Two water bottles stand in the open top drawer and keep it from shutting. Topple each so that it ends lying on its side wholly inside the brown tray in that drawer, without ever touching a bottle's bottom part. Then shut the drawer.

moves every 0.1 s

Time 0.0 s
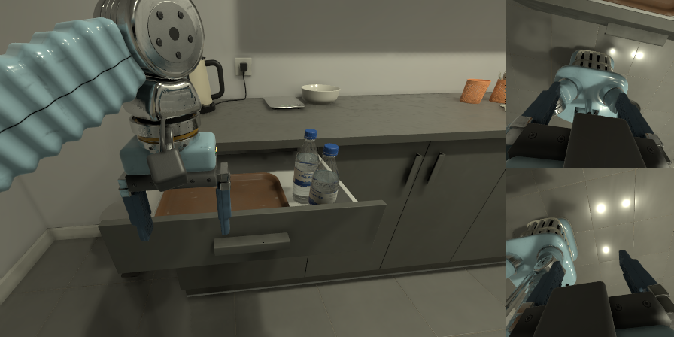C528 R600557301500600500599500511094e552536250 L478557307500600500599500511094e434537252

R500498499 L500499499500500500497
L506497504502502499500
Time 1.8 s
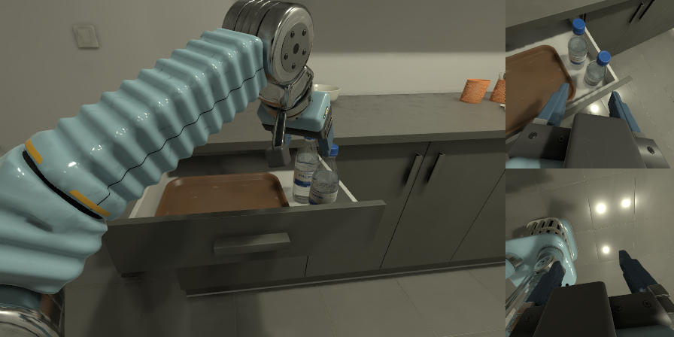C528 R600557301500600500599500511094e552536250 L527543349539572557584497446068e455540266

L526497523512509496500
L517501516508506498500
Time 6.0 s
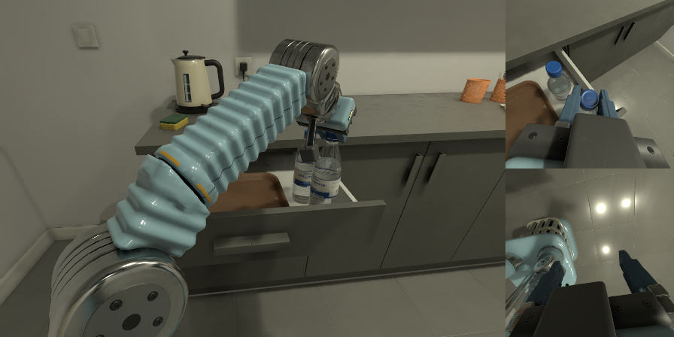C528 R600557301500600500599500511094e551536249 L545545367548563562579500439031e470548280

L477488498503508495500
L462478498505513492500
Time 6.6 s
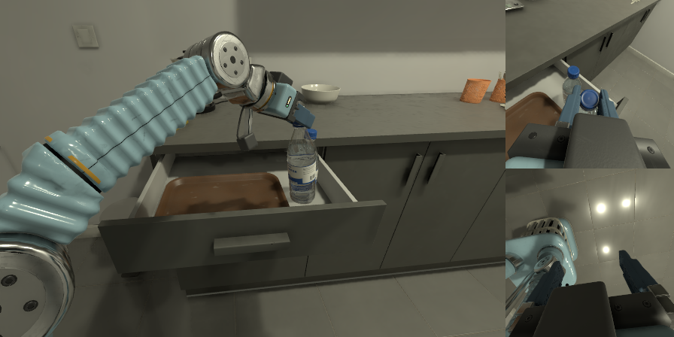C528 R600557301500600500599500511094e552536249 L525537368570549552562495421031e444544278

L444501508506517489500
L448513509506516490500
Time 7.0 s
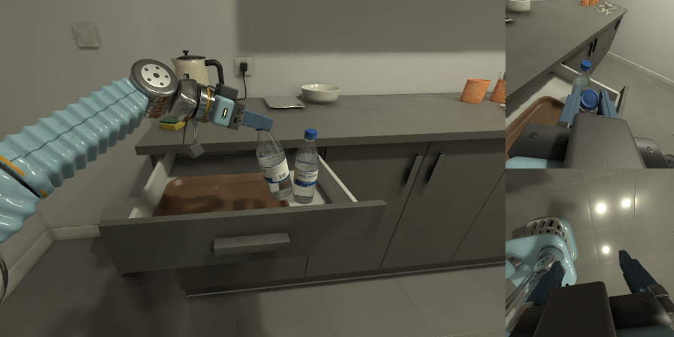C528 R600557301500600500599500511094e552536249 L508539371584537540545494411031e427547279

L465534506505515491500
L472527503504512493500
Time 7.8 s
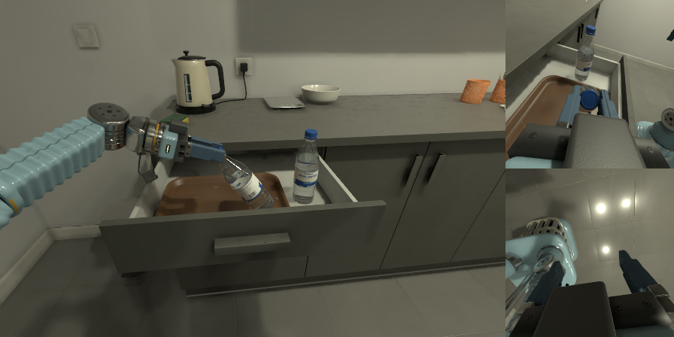C528 R600557301500600500599500511094e552536250 L481559371590538520524495403031e415553282

L469530494494503522500
L472530494495503522500
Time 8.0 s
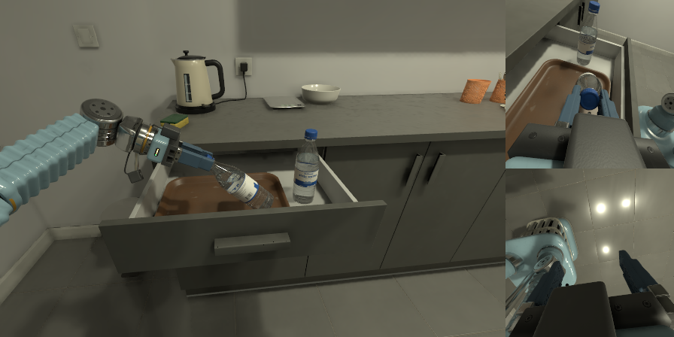C528 R600557301500600500599500511094e552536249 L474564370585549517522495403031e415553282

L474531495495503522500
L475532495495503522500
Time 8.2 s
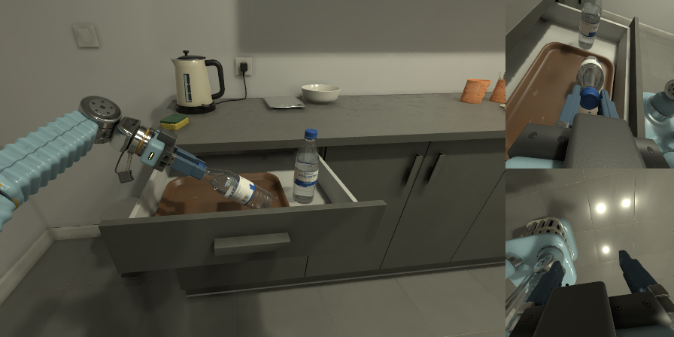C528 R600557301500600500599500511094e552536249 L469570369579560513521495402031e416554283

L476534496495503522500
L477537496496503523500
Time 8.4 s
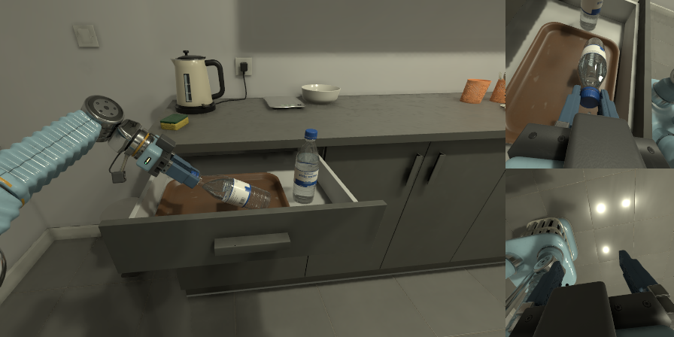C528 R600557301500600500599500511094e552536249 L465576368570571510519495402031e417554285

L478539497497503522500
L479542498498503521500
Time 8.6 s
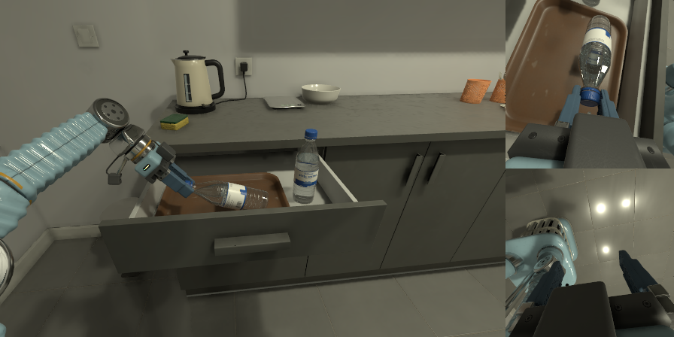C528 R600557301500600500599500511094e552536249 L461583367560579507518495402031e418554286

L481541499498502518500
L485535500499501514500
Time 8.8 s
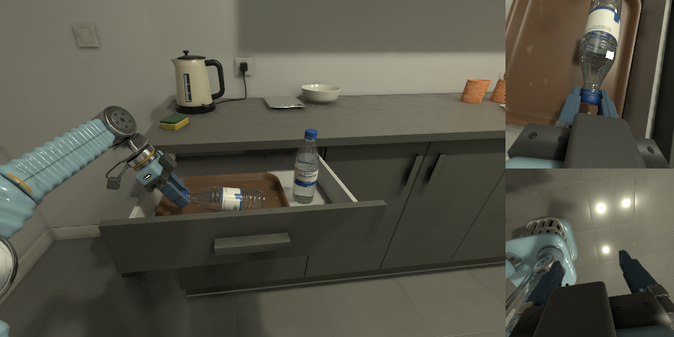C528 R600557301500600500599500511094e552536249 L457591367551586505516496401031e418554286

L489526500500501509500
L494515500500500505500
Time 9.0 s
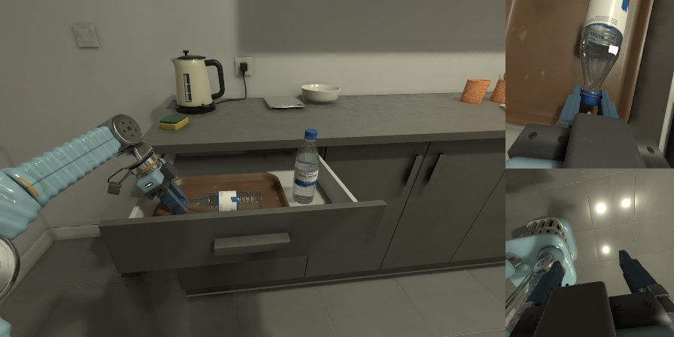C528 R600557301500600500599500511094e552536249 L455597367546589504516496401031e418554286

hold
hold
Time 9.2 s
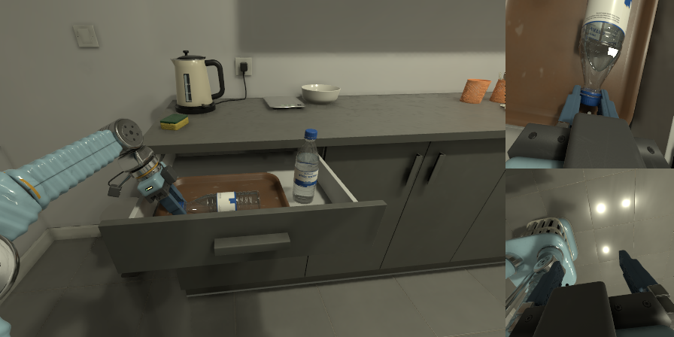C528 R600557301500600500599500511094e552536249 L454599367544590504516497401031e418554286

hold
L500500499500500501514
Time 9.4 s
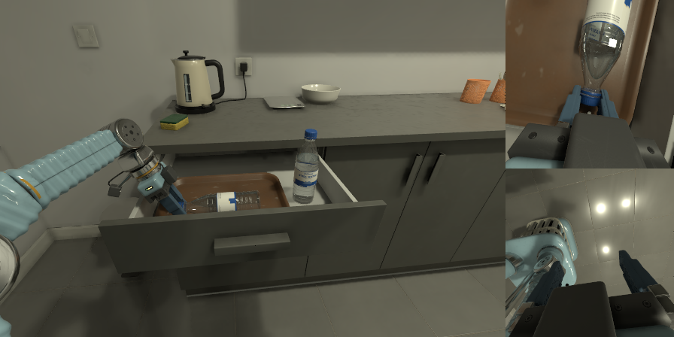C528 R600557301500600500599500511094e552536249 L454599367544590504516496401030e418554286

hold
hold
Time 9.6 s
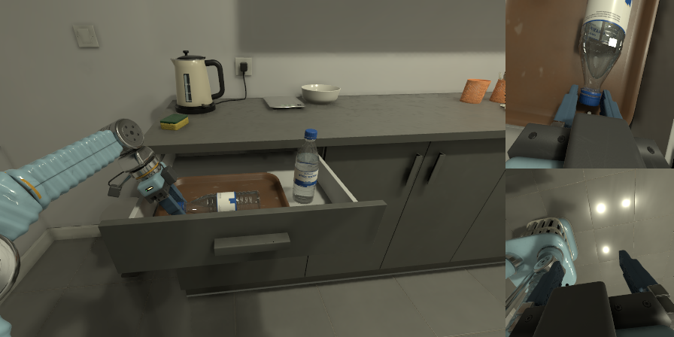C528 R600557301500600500599500511094e552536249 L454599367544590504516496401045e418554286

hold
L498490499
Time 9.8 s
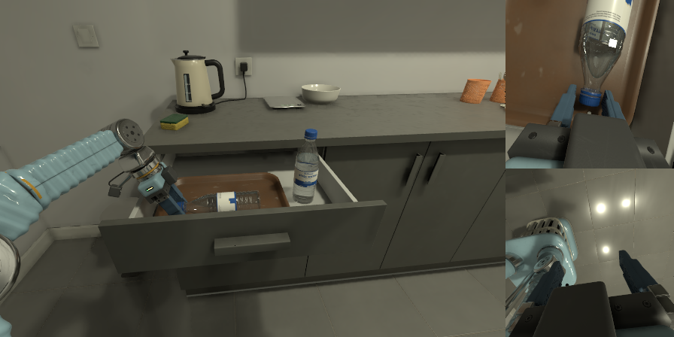C528 R600557301500600500599500511094e552536249 L454599367543590504516496401044e418554286

L494478499
L494466499501499499503
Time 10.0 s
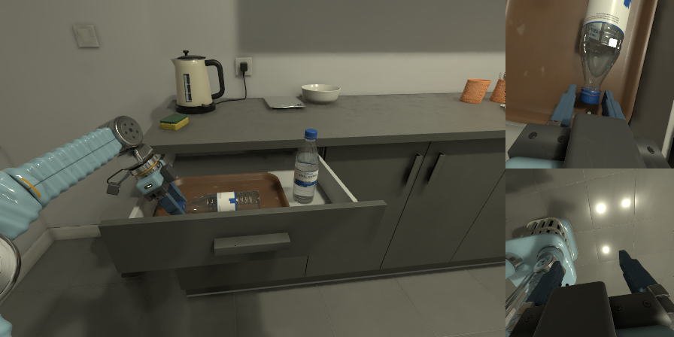C528 R600557301500600500599500511094e552536249 L453596367543590504516497401044e418554286

L498461500502497498500
L511461500503495496503
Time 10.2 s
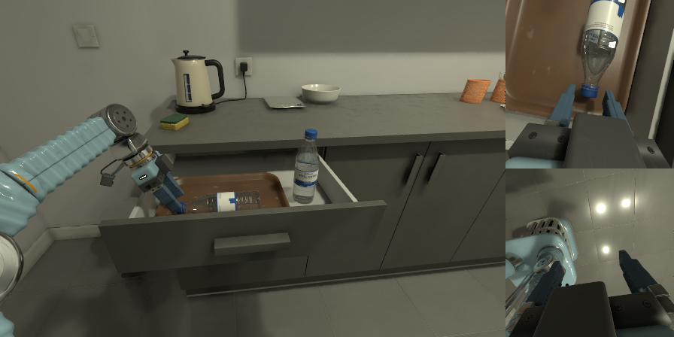C528 R600557301500600500599500511094e552536249 L453589367544590505517497402047e419554286

L528462501504492493500
L545465502506489490500
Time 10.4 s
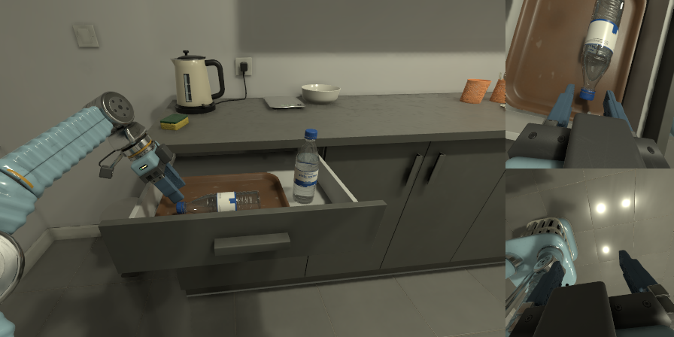C528 R600557301500600500599500511094e552536249 L457583368547588509521499402050e421553286

L555467504507486488500
L559469506508485487505
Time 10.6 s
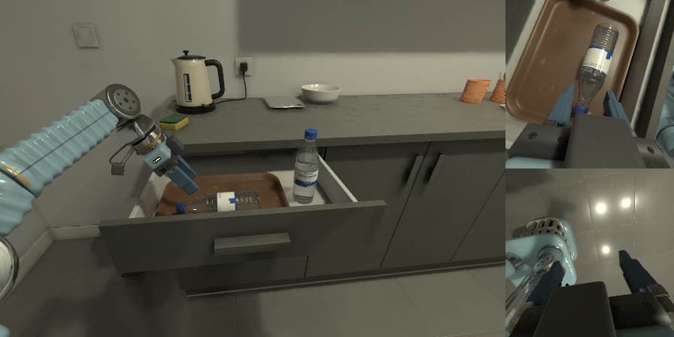C528 R600557301500600500599500511094e552536249 L467577368552584517530501405050e423551283

L559470507509484487500
L558470507509484487500
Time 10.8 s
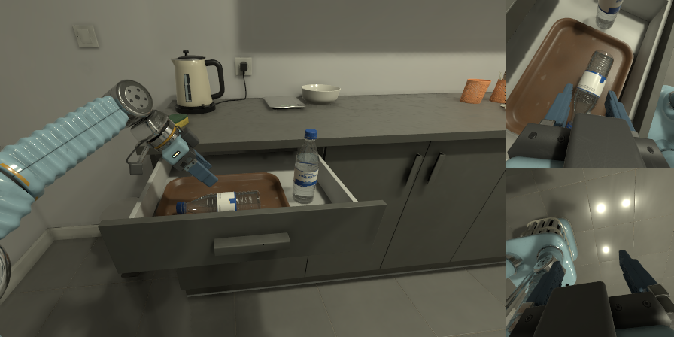C528 R600557301500600500599500511094e552536249 L475573370555580524537503407055e425548280

L556469506509484487500
L555468506509485487504
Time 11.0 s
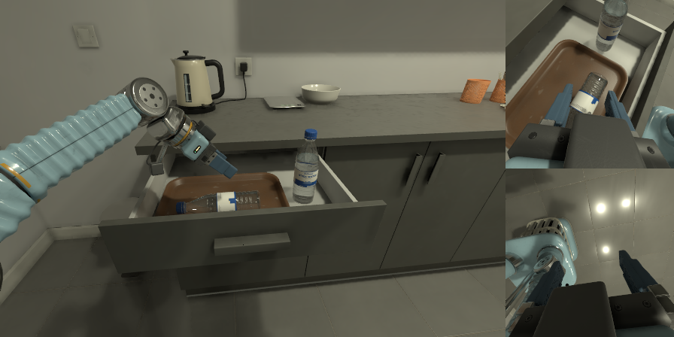C528 R600557301500600500599500511094e552536249 L488566371559572537549504413055e427546278

L555466506509484486500
L554465505509484487503
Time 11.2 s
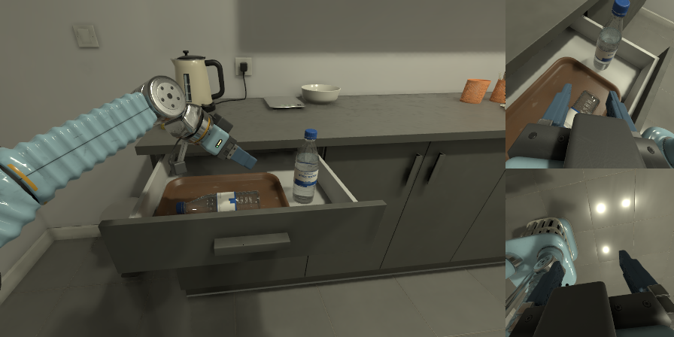C528 R600557301500600500599500511094e552536249 L496562372560567544555505417059e430545276

L554464505509484487500
L554466504509486488500
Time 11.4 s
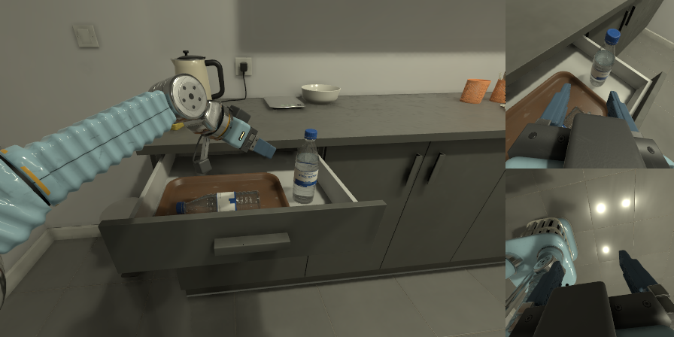C528 R600557301500600500599500511094e552536249 L508554374560557556566504425062e434544275

L553470505508487488500
L547477506507489490503
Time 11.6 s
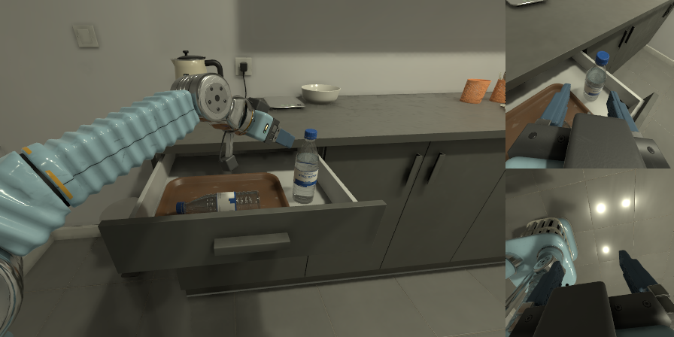C528 R600557301500600500599500511094e552536249 L518548374559550563572502431062e439543275

L537486508505492493500
L523493507504495496500
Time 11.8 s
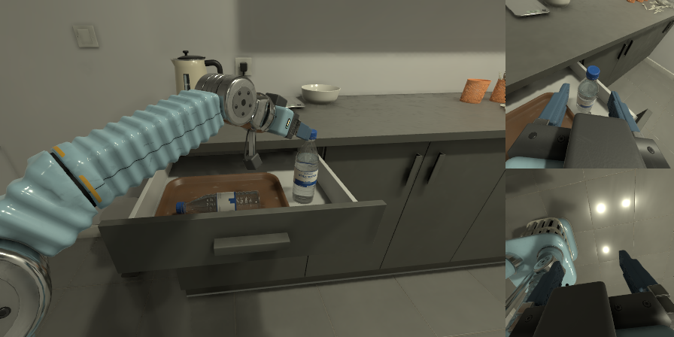C528 R600557301500600500599500511094e552536249 L526545376558545568576500435065e445543276

L510497504502497498500
hold
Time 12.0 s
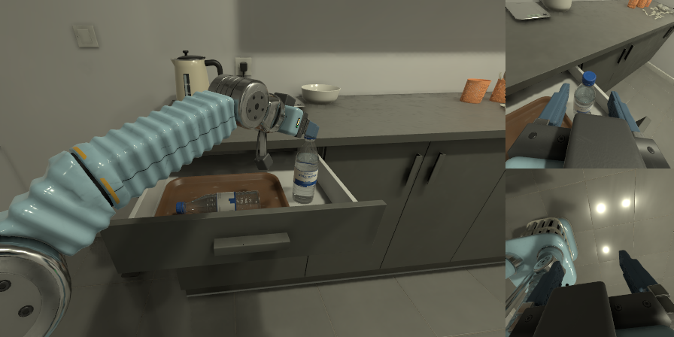C528 R600557301500600500599500511094e552536249 L529545377557543570578500437065e447543276

hold
hold
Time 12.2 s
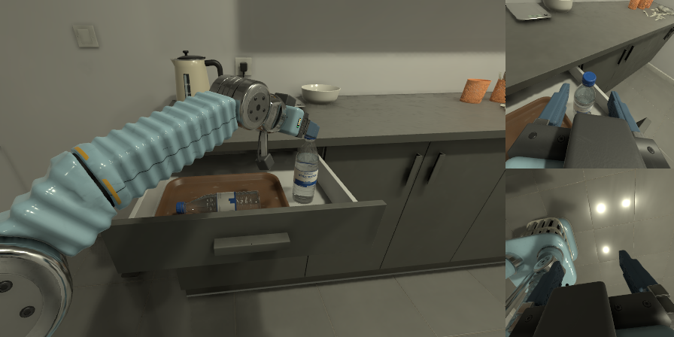C528 R600557301500600500599500511094e552536249 L529545377557543571578500437065e447543276

L507504510500500500497
L516509521501500499500
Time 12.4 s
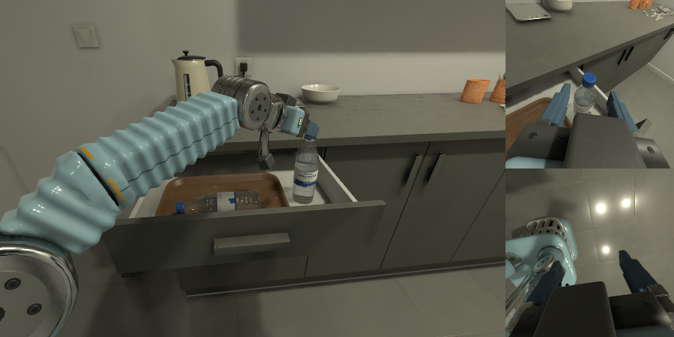C528 R600557301500600500599500511094e552536250 L530546379557543570578500437062e448543277

L523516530501500499497
L524516531501500499496
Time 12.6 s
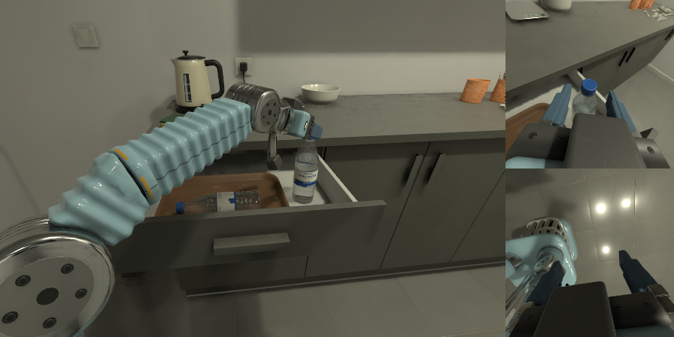C528 R600557301500600500599500511094e552536249 L533548384557542571578500437059e452546282

L520513525
L515509519
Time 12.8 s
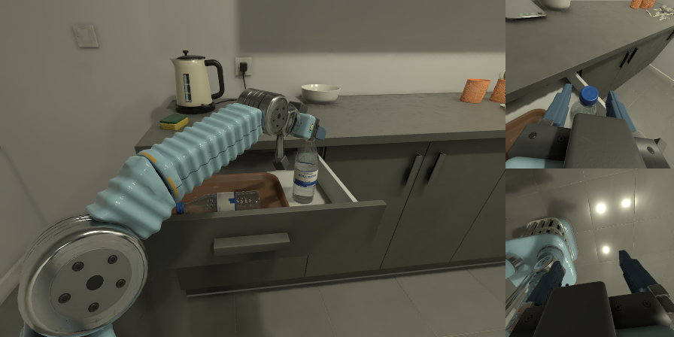C528 R600557301500600500599500511094e551536249 L539552390557542571578500437058e457550287

L508504510
hold
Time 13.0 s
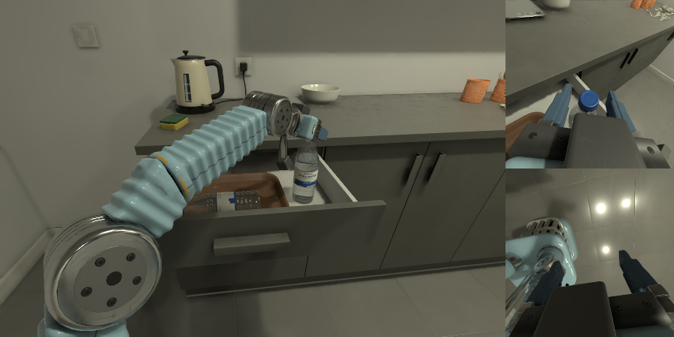C528 R600557301500600500599500511094e551536249 L540553392557542571578500437058e459552289

hold
L499498498500500500466
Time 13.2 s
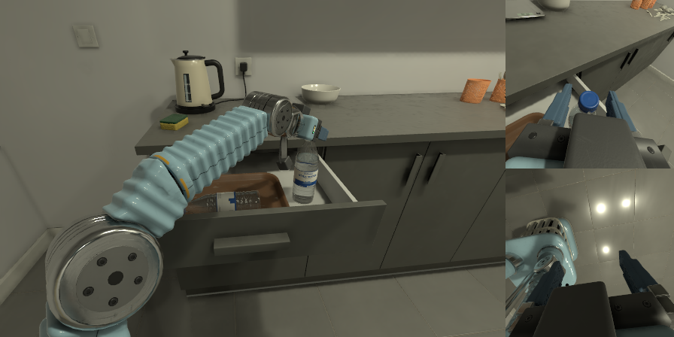C528 R600557301500600500599500511094e551536249 L540553392557542571578500437058e460552290

hold
hold
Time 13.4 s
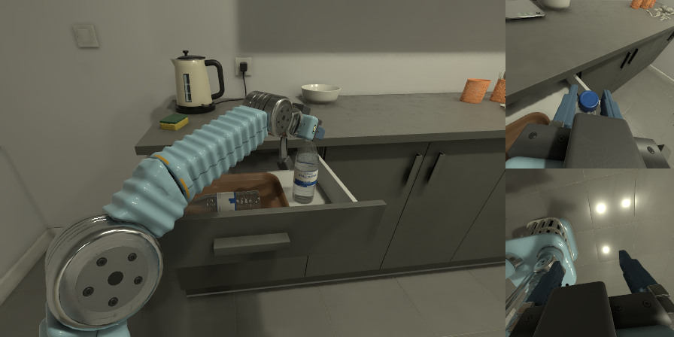C528 R600557301500600500599500511094e552536249 L540553392557542571578500437040e460552290

hold
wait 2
L499497499500500500493
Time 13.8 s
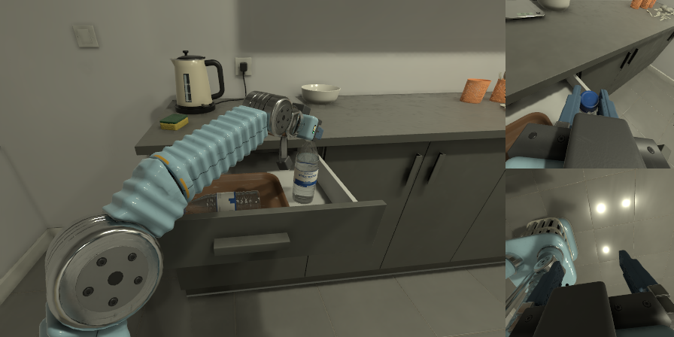C528 R600557301500600500599500511094e552536249 L540553392557542571578500437030e460552290

L499491499500500500504
L499483499
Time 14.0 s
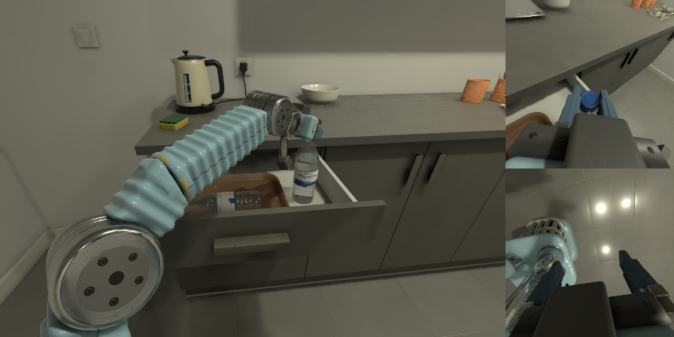C528 R600557301500600500599500511094e552536249 L540553392557542570578500437030e460552290

L499475498
L499473498
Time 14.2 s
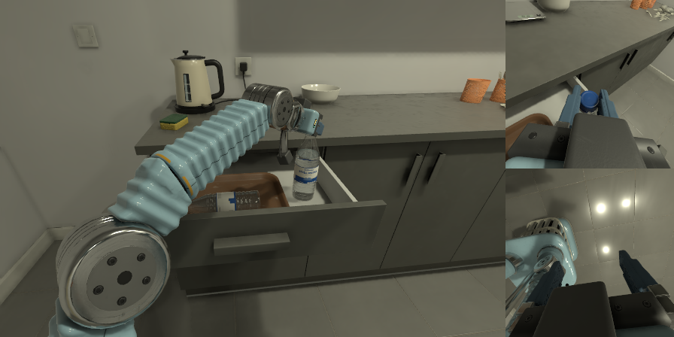C528 R600557301500600500599500511094e551536249 L540549392557543570578500437030e462553291

L499480498
L499489499
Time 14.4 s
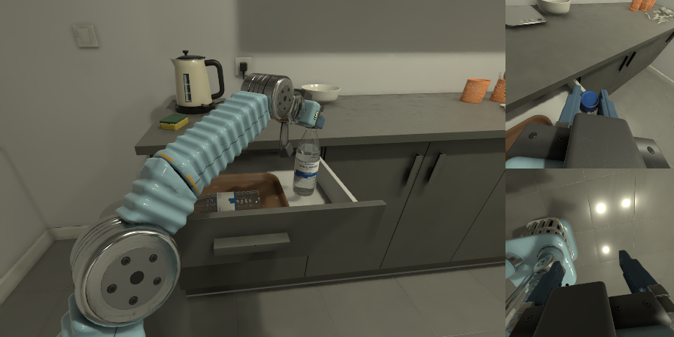C528 R600557301500600500599500511094e551536249 L540545392557542570578500437030e464554292

hold
hold
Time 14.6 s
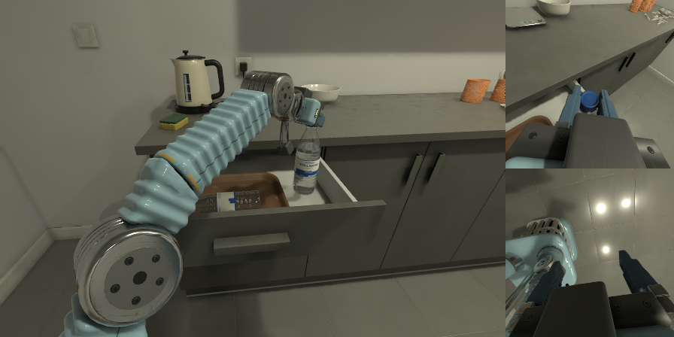C528 R600557301500600500599500511094e551536249 L540545392557542570578500437030e464555292

hold
hold
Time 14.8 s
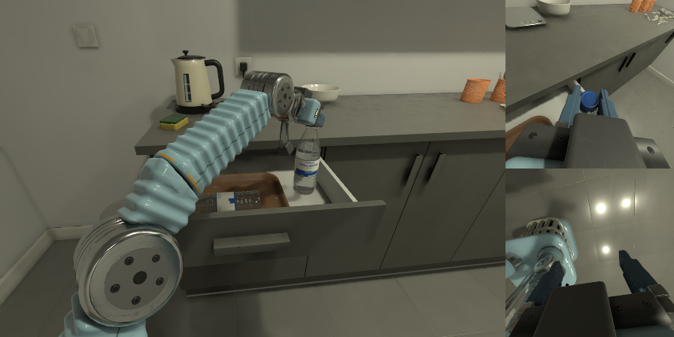C528 R600557301500600500599500511094e551536249 L540545392557542570578500437030e464555292

L487490498503503497500
L475482499505507493500
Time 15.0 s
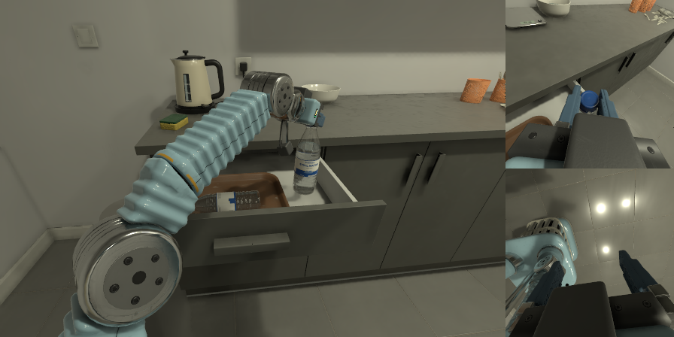C528 R600557301500600500599500511094e551536249 L539544392558541570577500436030e463554291

L460470500506510491500
L454466501506511490500
